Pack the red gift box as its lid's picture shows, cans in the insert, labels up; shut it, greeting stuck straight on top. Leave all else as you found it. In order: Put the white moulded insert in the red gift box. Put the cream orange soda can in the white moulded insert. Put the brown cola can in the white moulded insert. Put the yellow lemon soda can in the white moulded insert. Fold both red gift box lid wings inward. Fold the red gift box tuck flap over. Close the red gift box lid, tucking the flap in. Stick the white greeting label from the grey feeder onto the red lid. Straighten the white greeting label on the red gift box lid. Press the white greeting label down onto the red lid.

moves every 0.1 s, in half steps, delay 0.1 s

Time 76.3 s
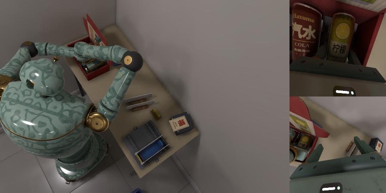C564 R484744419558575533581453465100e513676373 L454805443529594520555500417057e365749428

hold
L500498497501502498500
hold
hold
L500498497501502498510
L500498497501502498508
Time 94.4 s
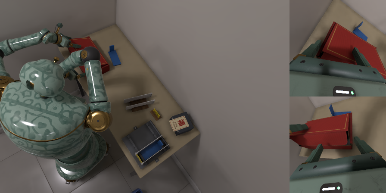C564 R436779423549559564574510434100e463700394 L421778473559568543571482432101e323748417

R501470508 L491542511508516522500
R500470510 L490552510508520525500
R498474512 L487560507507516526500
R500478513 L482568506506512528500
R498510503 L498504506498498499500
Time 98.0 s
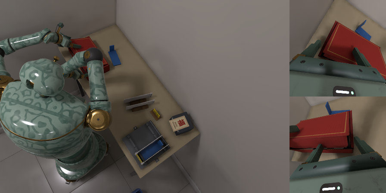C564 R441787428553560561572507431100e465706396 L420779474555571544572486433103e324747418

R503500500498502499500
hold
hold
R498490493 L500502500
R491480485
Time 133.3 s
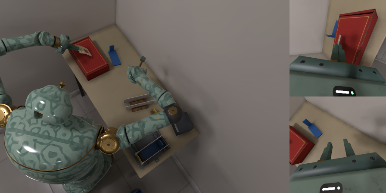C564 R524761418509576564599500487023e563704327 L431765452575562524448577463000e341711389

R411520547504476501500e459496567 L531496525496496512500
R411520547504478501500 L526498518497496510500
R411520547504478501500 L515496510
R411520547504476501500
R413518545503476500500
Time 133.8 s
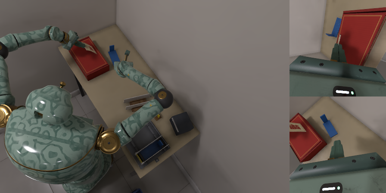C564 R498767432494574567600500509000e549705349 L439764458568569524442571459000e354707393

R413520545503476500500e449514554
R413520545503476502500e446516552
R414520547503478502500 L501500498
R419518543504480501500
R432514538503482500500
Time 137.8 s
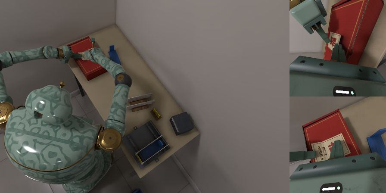C564 R446788463472572564592500540000e504726375 L432785452580550533459586471000e337733388

hold
hold
R500500497
R500504497
R501506498
hold
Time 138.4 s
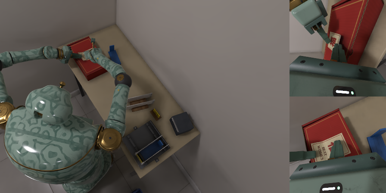C564 R446789463472572564592500540000e504727375 L432786452580550533459586471000e337733388

R498502499
hold
R500502497
hold
R501502498
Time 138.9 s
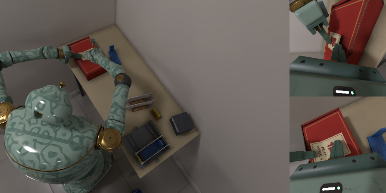C564 R446790463472572564592500540000e504727375 L432786452580550533459586471000e337733388

hold
L500498497500500500500
hold
hold
hold
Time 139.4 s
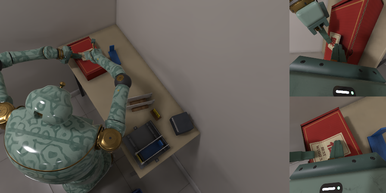C564 R446790463472572564592500540000e504727375 L432785452580550533459586471000e337733388

hold
L500498500
hold
hold
hold
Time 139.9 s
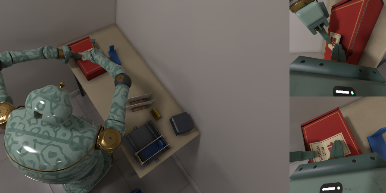C564 R446790463472572564592500540000e504727375 L432785452580550533459586471000e337733388

hold
R498502499 L500498500500500500514
L500496500
L500492500
L497494498
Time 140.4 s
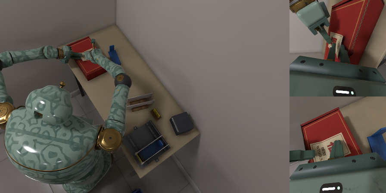C564 R446790463472572564592500540000e504727375 L432785452580550533459586471014e337732388

L487496490
L477496484
L475496483
L475494483
L467484487498500503500
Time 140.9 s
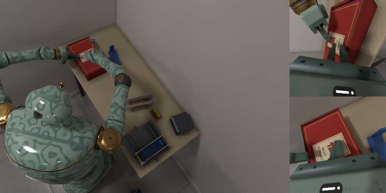C564 R446790463472572564592500540000e504727375 L427784448580550533459586471014e332731385

L458472495494500508500
L450460501491500511500
L448452504492500514500
L447448506490500515500
L449452506489500514500
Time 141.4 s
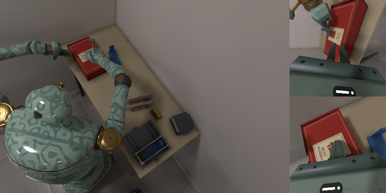C564 R446790463472572564592500540000e504727375 L414773448575560530450579465014e326719381

L458460505490502513500
L469470503493502509500e498470493
L483484502
hold
hold
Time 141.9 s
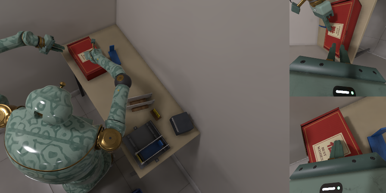C564 R446790463472572564592500540000e504727375 L407767449571566526445574461014e325713379

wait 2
R501504498
R498504496
R494506495
R489506491
R484506488
R486506489
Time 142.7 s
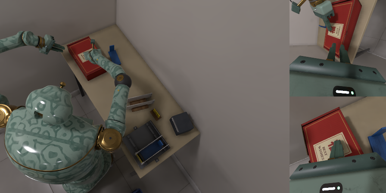C564 R445790462473571565592500539000e504727375 L407767449571566526445574461014e325713379

hold
hold
hold
hold
R494504495
R487504490
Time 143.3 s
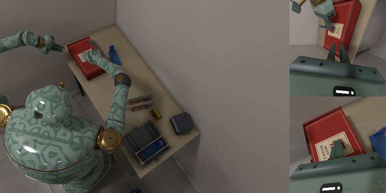C564 R444790462472571565592500540000e504727375 L407767449571566526445574461014e325713379

R482504488
R477504484
R472504480
R471504479
R471504479
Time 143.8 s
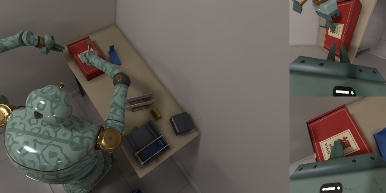C564 R439790458473571564592500539000e502726375 L407767449571566526445574461014e325713379

R471504479
R471504479
R472504480
R475504480
R478502483
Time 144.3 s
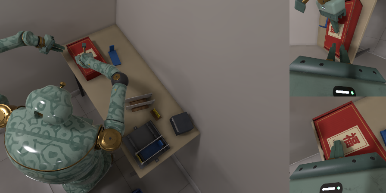C564 R433790454473571565592499539000e500725375 L407767449571566526445574461014e325713379

R483502486
R486504492
R491504495
R495504496
hold
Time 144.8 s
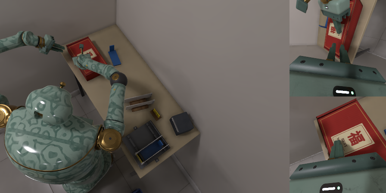C564 R430790452473571564592500540000e498725375 L407767449571566526445574461014e325713379

hold
R500492497
R501478496
R506464492
R511460486
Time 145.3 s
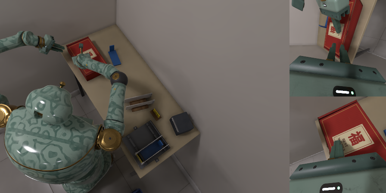C564 R430786451472572564592500540000e500722375 L406767449571566526445574461014e325713379

R511464486
R507474491
R502488494
R501494498
hold
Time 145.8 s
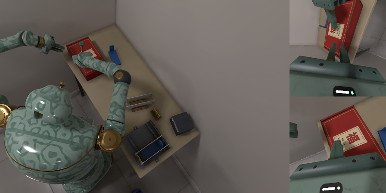C564 R432781448472572564592500540000e503718375 L407767449571566526445574461014e325713379

hold
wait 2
R512488489500500500540 L497488498500500500540
R526476477500500500540 L495480496500500500540
R537466466500500500540 L495476493502500501540
R545458459500500500540 L495474493502500501526
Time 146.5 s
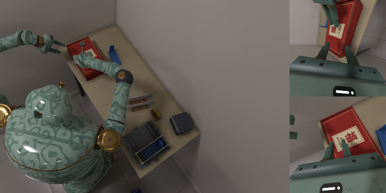C564 R436777445472572564592500540049e510714373 L406764449571566526445574461054e324712378

R549454457500500500540e558454475 L494474495
R549458457500500500522e555458472 L494478495
R539466464e546468475 L497486495
R528474474e531476481
R516486487e516488490 L500500500
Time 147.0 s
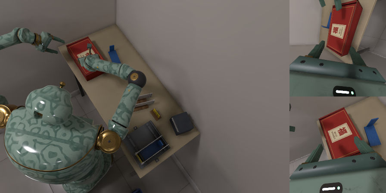C564 R447767435472571564592500540100e523704367 L405759447570566526445574461080e323710376

hold
hold
hold
hold
hold
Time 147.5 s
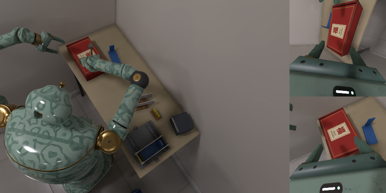C564 R449766434472571564592500540100e524704366 L405759448570566526445574461080e323710376

hold
hold
hold
hold
hold
